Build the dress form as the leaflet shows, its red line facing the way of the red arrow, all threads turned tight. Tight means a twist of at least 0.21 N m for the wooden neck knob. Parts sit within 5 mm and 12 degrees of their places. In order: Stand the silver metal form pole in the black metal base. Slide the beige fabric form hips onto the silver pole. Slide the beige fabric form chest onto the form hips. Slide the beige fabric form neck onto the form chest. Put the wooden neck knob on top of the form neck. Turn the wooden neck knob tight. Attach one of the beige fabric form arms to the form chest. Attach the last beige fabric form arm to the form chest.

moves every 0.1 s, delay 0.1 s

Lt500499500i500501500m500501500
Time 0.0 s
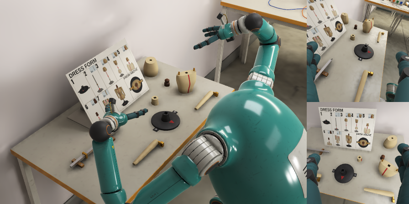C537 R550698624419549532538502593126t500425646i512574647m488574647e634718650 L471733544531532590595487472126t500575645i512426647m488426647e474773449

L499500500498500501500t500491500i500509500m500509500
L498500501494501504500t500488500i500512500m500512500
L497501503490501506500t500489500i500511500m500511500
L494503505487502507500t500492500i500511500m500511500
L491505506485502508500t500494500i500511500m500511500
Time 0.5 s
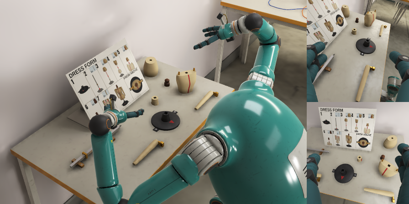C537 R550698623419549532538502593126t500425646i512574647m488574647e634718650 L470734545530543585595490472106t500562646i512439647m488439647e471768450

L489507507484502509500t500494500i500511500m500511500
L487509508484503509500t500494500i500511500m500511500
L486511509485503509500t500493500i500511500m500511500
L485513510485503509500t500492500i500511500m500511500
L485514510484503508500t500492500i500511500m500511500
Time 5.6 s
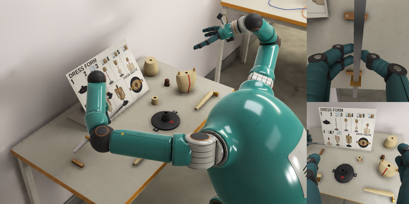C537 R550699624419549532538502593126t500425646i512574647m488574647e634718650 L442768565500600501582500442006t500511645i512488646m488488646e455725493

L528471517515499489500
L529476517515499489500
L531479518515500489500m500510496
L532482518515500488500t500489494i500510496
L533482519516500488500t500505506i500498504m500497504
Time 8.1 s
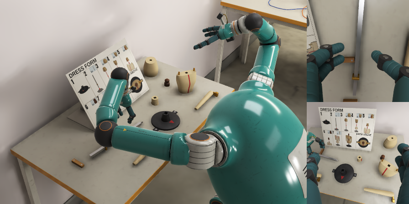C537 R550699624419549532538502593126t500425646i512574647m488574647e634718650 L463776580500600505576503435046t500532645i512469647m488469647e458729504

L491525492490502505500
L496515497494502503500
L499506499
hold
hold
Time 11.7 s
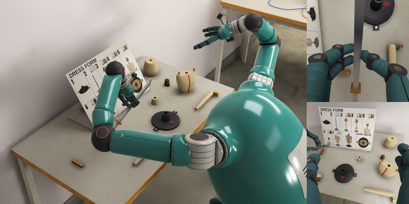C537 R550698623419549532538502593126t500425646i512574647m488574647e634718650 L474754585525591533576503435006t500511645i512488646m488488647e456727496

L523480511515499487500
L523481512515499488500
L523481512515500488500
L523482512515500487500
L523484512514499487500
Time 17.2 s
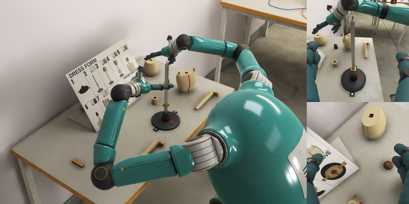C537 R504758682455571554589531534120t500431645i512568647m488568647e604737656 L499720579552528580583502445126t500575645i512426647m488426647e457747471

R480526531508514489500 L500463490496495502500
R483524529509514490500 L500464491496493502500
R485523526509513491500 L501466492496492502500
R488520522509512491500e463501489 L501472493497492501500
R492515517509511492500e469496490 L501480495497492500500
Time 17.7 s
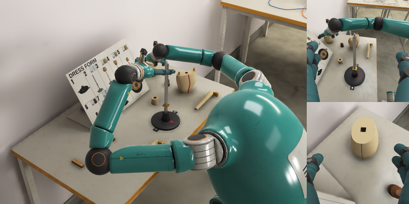C537 R494773699487567573599507511120t500431645i512568647m488568647e576743651 L499700574540537584590501457126t500575645i512426647m488426647e455725470

R496510512507509494500e476496492 L500489497498494500500
R499507507505506496500e486499494 L500495499499496500500
Re494499498
hold
hold
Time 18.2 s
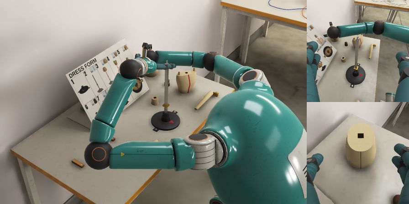C537 R494776702498561579600500502120t500431645i512568647m488568647e568742648 L499697573534539586593500463126t500575645i512426647m488426647e455720469

hold
R501507507t500506500i500495500m500495500e501498500
R503516514e501496501
R504520518i500495500m500495500e500495501
R503522519t500502500i500495500m500495500e498499500
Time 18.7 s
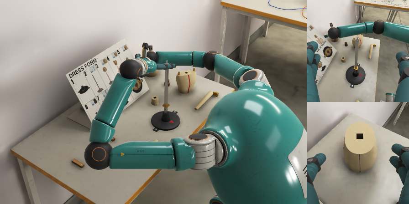C537 R494781706498561579600500502110t500436646i512563647m488563647e569741648 L499697573535538586593500462126t500575645i512426647m488426647e455720469

R501520518i500495500m500495500
R501519515t500502500i500495500m500495500
R500515513t500503500i500495500m500495500e495502497
R500512510t500504500i500495500m500495500e494498498
R500506505t500504500i500495500m500495500
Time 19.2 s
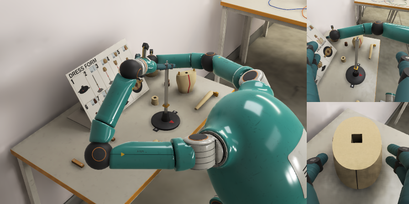C537 R495790715498561579600500502099t500440646i512556647m488556647e567742647 L499697573535538586593500462126t500575645i512426647m488426647e455720469

Rt500504500i500495500m500495500
R500500500t500504500i500495500m500495500
Rt500504500i500495500m500495500
Rt500504500i500495500m500495500
Rt500504500i500495500m500495500
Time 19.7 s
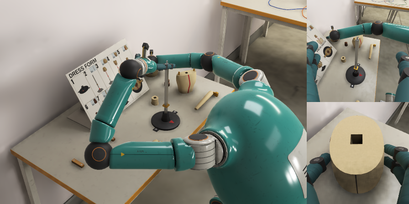C537 R495791715498561579600500502086t500446646i512549646m488549646e566742647 L499697573535538586593500462126t500575645i512426647m488426647e455720469

Rt500504500i500495500m500499500
Rt500504500i500495500m500501500
Rt500504500i500495500
Ri500497500m500496500
Rt500513500i500490500m500488500
Rt500523498i500482498m500482499
R500498500t500526497i500479497m500481498
R500488500t500527496i500478497m500479498
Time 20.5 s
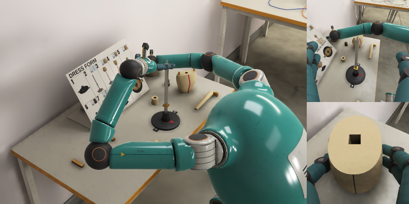C537 R495791715498561579600500502076t500451646i512543647m488545647e566742647 L499697573535538586593500462126t500575645i512426647m488426647e455720469

R500476500500498500500t500527496
R501473496500492500500
R502476492500486500500i500478497
R503476486500482500500
R503474481500481500500
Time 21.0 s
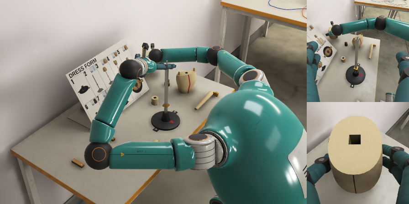C537 R495780713486561578599500517075t500452645i512543646m488545647e573736651 L499697573535538586593500462126t500575645i512426647m488426647e455720469

R504473477499481500500
R504471475499481500500
R504470473500481500500
R504470472500481500500
R504470471499481500500
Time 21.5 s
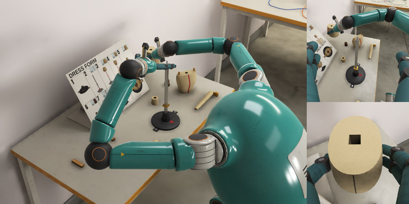C537 R496764699460561568586500551075t500452645i512543646m488545647e592727656 L499697573535538586593500462126t500575645i512426647m488426647e455720469

R504469470499481500500
R504469469499481500500
R504468468500481500500
R505469468500481500500
R505469468499481500500
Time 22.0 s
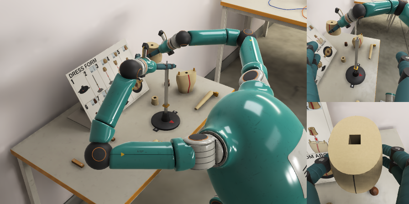C537 R498748682439561550563499578075t500452645i512543646m488545647e607717656 L499697573535538586593500462126t500575645i512426647m488426647e455720469

R505470467499481500500
R505470467500481500500
R506470467500481500500
R506471467499481500500
R506472467499481500500
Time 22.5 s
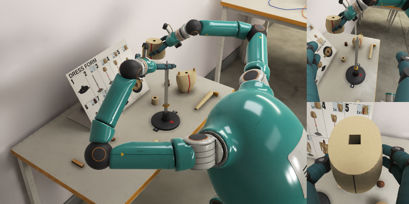C537 R501731663425561525532500595075t500452645i512543646m488545647e617709653 L499697573535538586593500462126t500575645i512426647m488426647e455720469

R505473467499481500500
R505472467500481500500e505492497
R506474467500481500500e502491497
R506475468500481500500e499495499
R506476469499481500500
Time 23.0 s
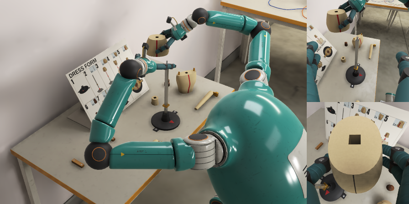C537 R504717645421562498497500600075t500452645i512543646m488545647e621704651 L499697573535538586593500462126t500575645i512426647m488426647e455720469

R506477468499480500500
R506478469500481500500
R506479470500481500500
R506480471500481500500
R505482472500481500500
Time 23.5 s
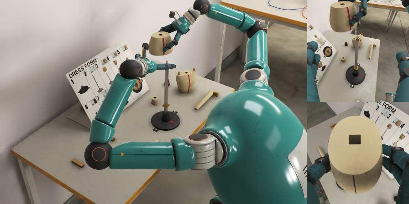C537 R508705627427562470462500593075t500452645i512543646m488545647e616704652 L499697573535538586593500462126t500575645i512426647m488426647e455720469

R505485474500481500500
R505487475499481500500
R505490476499481500500
R504494480500481500500e480502502
R503498484500481500500e480501501
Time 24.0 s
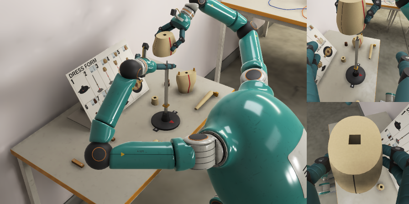C537 R511698613442561446432500574075t500452645i512543646m488545647e606705654 L499697573535538586593500462126t500575645i512426647m488426647e455720469

R502503488500483500500
R501508493500486500500
R501514497499492500500
R501519500
R501513500500500499500
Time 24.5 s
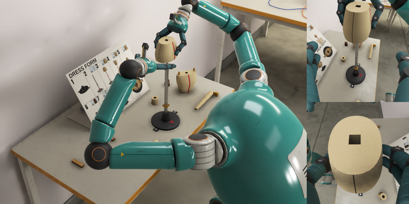C537 R512703608456561434417500555075t500452645i512543646m488545647e598707655 L499697573535538586593500462126t500575645i512426647m488426647e455720469

R500504500
hold
hold
R502504503500499501500
R503509504501499502500
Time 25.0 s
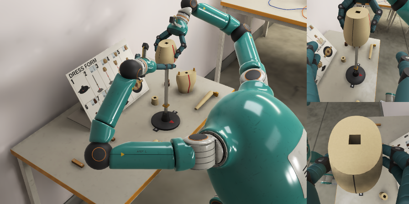C537 R512705608457562434417501555075t500452645i512543646m488545647e599709655 L499697573535538586593500462126t500575645i512426647m488426647e455720469

R502511503
R501510501
R500510501
R500509501
R501509500
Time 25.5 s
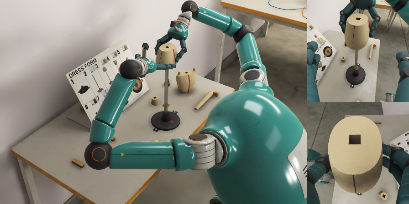C537 R513711609456562434416499555075t500452645i512543646m488545647e603711655 L499697573535538586593500462126t500575645i512426647m488426647e455720469

R501509500
R500506500
hold
hold
hold
R500512500
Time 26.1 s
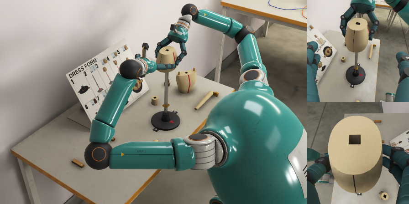C537 R513714609456562435416499555075t500452645i512543646m488545647e604712655 L499697573535538586593500462126t500575645i512426647m488426647e455720469

R500525500
R500534500499500500500e512506500
R500535500
R501536500
R501536500
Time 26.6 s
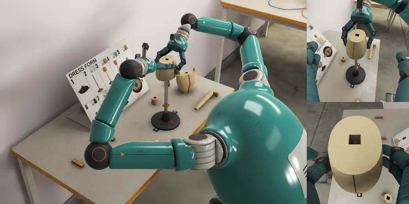C537 R513727609456561434416499555075t500452645i512543646m488545647e608714656 L499697573535538586593500462126t500575645i512426647m488426647e455720469

R500536500
R500536501
R500536500
R500536500e503508500
R500536500e501508500
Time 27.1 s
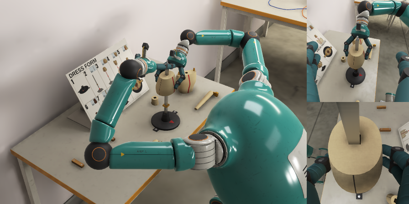C537 R513747609456561434416499555075t500452645i512543646m488545647e611720656 L499697573535538586593500462126t500575645i512426647m488426647e455720469

R500535500
R500529500
R500523500
R500516500
R500512500
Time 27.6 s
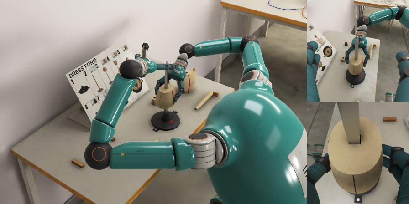C537 R512764609457562434416499554075t500452645i512543646m488545647e612725656 L499697573535538586593500462126t500575645i512426647m488426647e455720469

hold
R501503500
hold
hold
R501502501t500514499i500489499m500489499
R502500503500500500500t500499500i500500501m500500501
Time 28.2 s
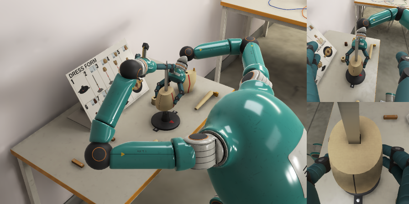C537 R512766609456561434416499555075t500452645i512543646m488545647e612727656 L499697573535538586593500462126t500575645i512426647m488426647e455720469

R503498504t500499500i500502500m500502500
R503495504t500498500i500503500m500503500
R505489507t500497500i500503500m500503500
R508482512t500493500i500509500m500507500
R512473518t500486500i500517500m500515500
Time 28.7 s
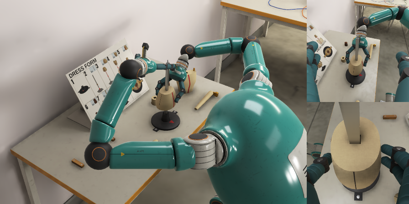C537 R514764612456561434416499555081t500449645i512546647m488548647e614725656 L499697573535538586593500462126t500575645i512426647m488426647e455720469

R515467524500501499500t500484501i500517500m500519500
R516470530501505495500t500489500i500515499
R516479534503510491500t500494499
R517488540504513490500t500496499
R519495545504514490500t500497500
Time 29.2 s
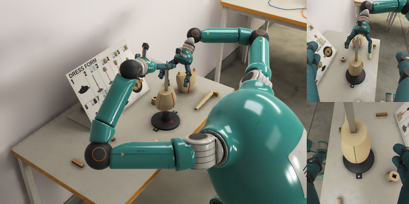C537 R522750626456566439421503561119t500432646i512568647m488569647e622715653 L499697573535538586593500462126t500575645i512426647m488426647e455720469

R522501548504515491500t500499500
R525505547504515493500
R527508545505515495500t500501500
R528510544505516496500
R530514542504516497500e518481484
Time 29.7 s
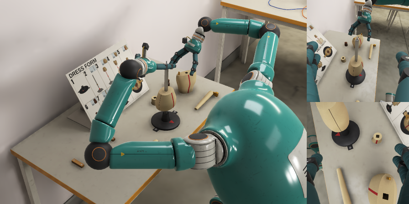C537 R534750651451576458442507581122t500430645i512569646m488569647e631704648 L499697573535538586593500462126t500575645i512426647m488426647e455720469

R531517540504517498500e516482484
R529521534504517500500e516484484
R524523527504517501500
R514522517503514502500
R505518508502510502500
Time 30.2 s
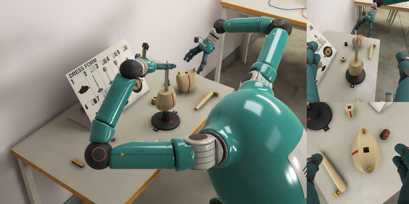C537 R549760672443580480470502595122t500430645i512569646m488569647e640695640 L499697573535538586593500462126t500575645i512426647m488426647e455720469

R501511502501505501500
R500503500500502500500
R500500500
hold
R499501500t500504500i500495500m500497500
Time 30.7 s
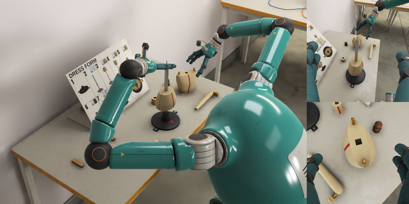C537 R550765674440579487479500598122t500430645i512569646m488569647e641694638 L499697573535538586593500462126t500575645i512426647m488426647e455720469

R495508500t500505500i500494500m500496500
R491517499i500494500m500496500
R488523498t500503500i500495500m500496499
R487524498t500502500i500494500m500496499
R488523498t500503500i500494500m500496500
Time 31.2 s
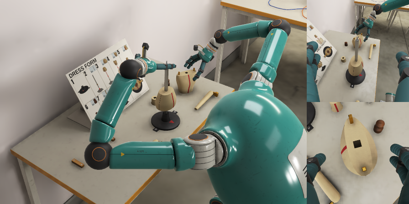C537 R546773673440579487479500598109t500436646i512561646m488563647e638697641 L499697573535538586593500462126t500575645i512426647m488426647e455720469

R490521498t500503500i500494500m500495500
R491517498t500503500i500494500m500494500
R493513498t500503500i500494500m500495500
R496507499t500503500i500494500m500495500
Rt500504500i500494500m500494500
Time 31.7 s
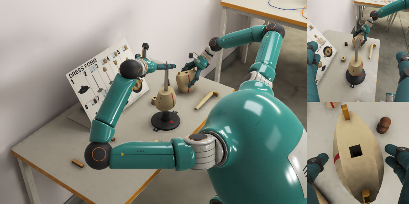C537 R541782673440579487479500598095t500441646i512551646m488555646e634704646 L499697573535538586593500462126t500575645i512426647m488426647e455720469

Rt500504500i500494500
Rt500504500i500494500m500494500
Rt500504500i500494500m500494500
Rt500505500i500495500m500495500
Rt500505500i500495500m500495500
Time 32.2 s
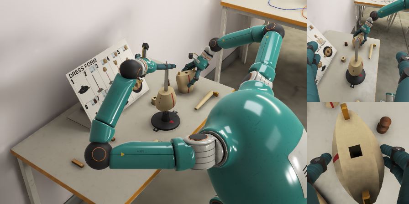C537 R541782673440579487479500598082t500446646i512543646m488548646e634704646 L499697573535538586593500462126t500575645i512426647m488426647e455720469

Rt500505500i500500501m500500501
Rt500502500i500501500m500501500
Rt500509500i500492500m500492500
Rt500518499i500484498m500484499
Rt500526497i500478497m500478498
R500498500m500480498
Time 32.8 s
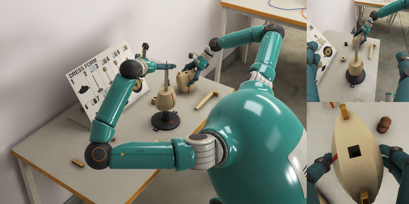C537 R541782673440579487479500598074t500451646i512541647m488545647e635704646 L499697573535538586593500462126t500575645i512426647m488426647e455720469

R500487500t500528496i500478496m500478497
R499473499500499500500m500479497
R494460494500496500500
R489453488500493500500
R485451483500493500500
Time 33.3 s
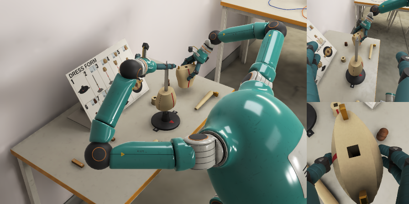C537 R540769671440579484475500597073t500451645i512540646m488544647e636701644 L499697573535538586593500462126t500575645i512426647m488426647e455720469

R484452480500493500500
R483453477500493500500
R483454475500493500500
R484455473500494500500
R484456473500494500500
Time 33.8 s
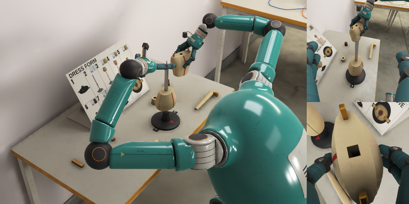C537 R531744658443579477463500593073t500451645i512540646m488544647e634700645 L499697573535538586593500462126t500575645i512426647m488426647e455720469

R484456472500494500500
R484455471499494500500
R485457470499494500500
R486458469500493500500e464507512
R486458468500493500500e462501509
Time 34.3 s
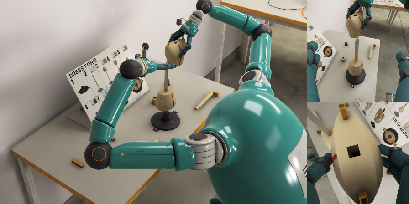C537 R523720642446579470453501588073t500451645i512540646m488544647e623708652 L499697573534538586593500462126t500575645i512426647m488426647e455720469

R486457467500494501500e457499507
R487459466500494501500e456496504
R488460465500494500500e456491500
R488461463500493500500e458485496
R489465462500492500500
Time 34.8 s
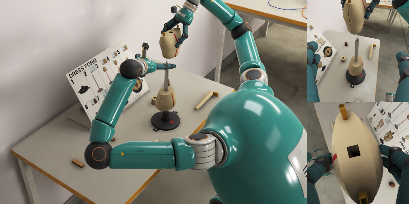C537 R516698623450579464443501582073t500451645i512540646m488544647e599706654 L499697573535538586593500462126t500575645i512426647m488426647e455720469

R491477465500491500500
R493492470500491500500
R496507483
R499516494
R501513500
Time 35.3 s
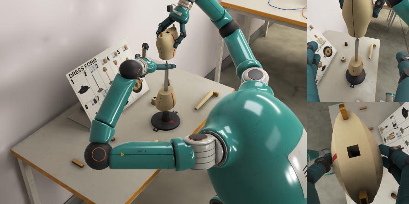C537 R513694609455579458433501574073t500451645i512540646m488544647e586702652 L499697573535538586593500462126t500575645i512426647m488426647e455720469

R501505501499499500500
hold
R499499500500500500500
R500499500
R500500500
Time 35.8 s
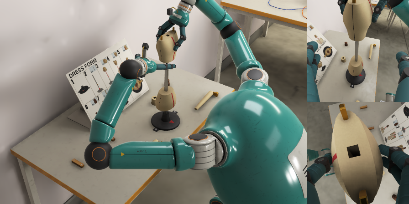C537 R513695609455579458433501574073t500451645i512540646m488544647e586703652 L499697573535538586593500462126t500575645i512426647m488426647e455720469

R499505499
R498509498
R499511499
R500510500
R501509500
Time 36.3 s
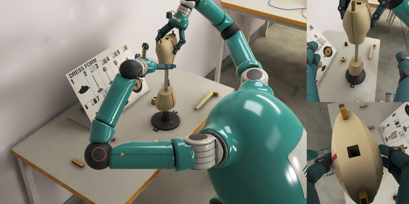C537 R512699608455579458433501574073t500451645i512540646m488544647e587705653 L499697573535538586593500462126t500575645i512426647m488426647e455720469

R501509500
R500509500
R500509500
R500506500
hold
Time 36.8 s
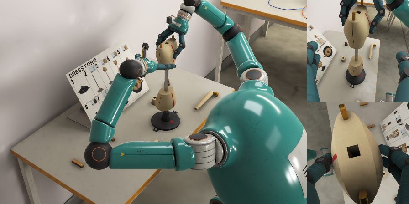C537 R512704608455579458433501574073t500451645i512540646m488544647e589708654 L499697573535538586593500462126t500575645i512426647m488426647e455720469

hold
R500511500
R500523500e513508503
R501530501499500500500
R501532501
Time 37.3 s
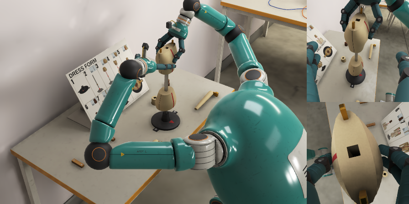C537 R512711608455579458433501574073t500451645i512540646m488544647e592710655 L499697573535538586593500462126t500575645i512426647m488426647e455720469

R501533500
R500533500
R500532500
R500531500
R500524501
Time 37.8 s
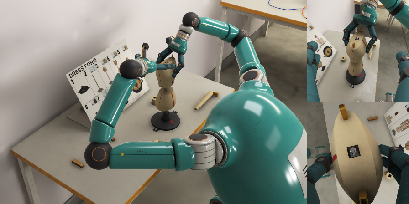C537 R512729608455578457433501574073t500451645i512540646m488544647e600717656 L499697573535538586593500462126t500575645i512426647m488426647e455720469

R501518501
R501513500
R500510499e505499501
R500506500e503499499
hold
